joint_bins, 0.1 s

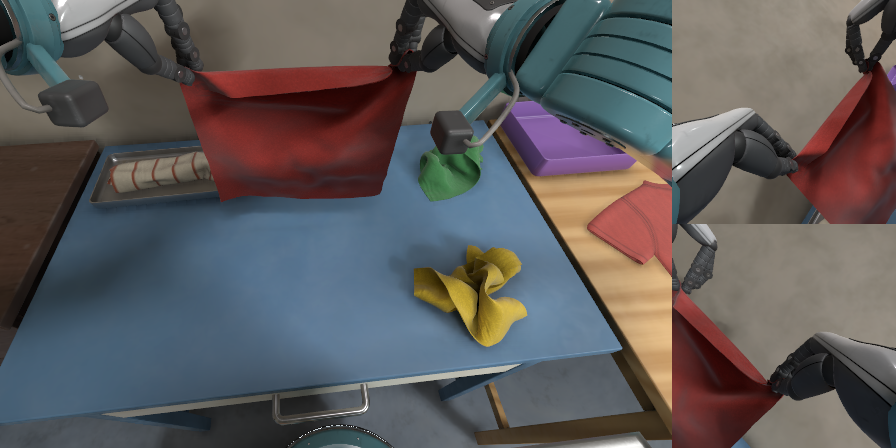R joints 76 42 -47 142 24 -87 59, 521 -118 1089, 62 17 -77, 74 20 64, 0, tips 15 42 124, 23 49 125, 4 50 126. L joints 147 51 -119 134 44 -48 86, 525 115 1091, 47 -20 -86, -78 35 -51, 0, tips 14 -36 126, 21 -50 125, 4 -51 126. Torso joints 219. Base. Head -6 54. Camera 180 -8 1262, 58 -6 -81, -10 -99 0

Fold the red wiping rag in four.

128 128 128 128 128 128 128 1 128 128 128 128 128 128 128 128 128 128 128 128 128 128 128 128 0 128 128 128 128 128 128 128 128 128 128 112 138 128 128 128
